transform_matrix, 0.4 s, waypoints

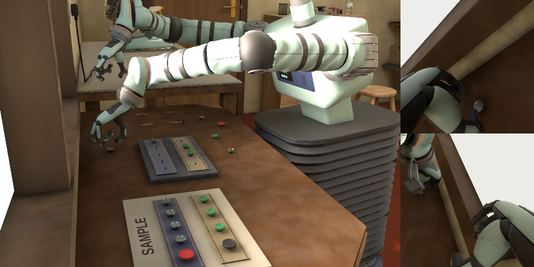R 679 -136 165, 0 0 -100, 91 42 0, 34, tips 12 8 93, 13 71 94, 6 36 62. L 733 35 34, 0 0 -100, -99 -13 0, 14, tips 14 -21 90, 14 -58 92, 5 -37 62. Base. Camera 926 990 406, -40 -85 -34, -91 42 0
right matrix: -0.415 0.910 0.004 0.679 0.910 0.415 0.001 -0.136 -0.001 0.004 -1.000 0.165; gripper: 0.034; thumb: 0.012 0.008 0.093; index: 0.013 0.071 0.094; middle: 0.006 0.036 0.062
left matrix: 0.126 -0.992 -0.002 0.733 -0.992 -0.126 0.000 0.035 0.000 0.002 -1.000 0.034; gripper: 0.014; thumb: 0.014 -0.021 0.090; index: 0.014 -0.058 0.092; middle: 0.005 -0.037 0.062
base: 0.000 0.000 0.000

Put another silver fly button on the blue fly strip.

right matrix: -0.415 0.910 0.003 0.679 0.910 0.415 0.001 -0.136 -0.001 0.003 -1.000 0.164; thumb: 0.012 0.007 0.093; index: 0.012 0.072 0.094; middle: 0.006 0.036 0.063
left matrix: 0.135 -0.991 -0.002 0.733 -0.991 -0.135 0.001 0.032 -0.001 0.002 -1.000 0.012; thumb: 0.014 -0.020 0.091
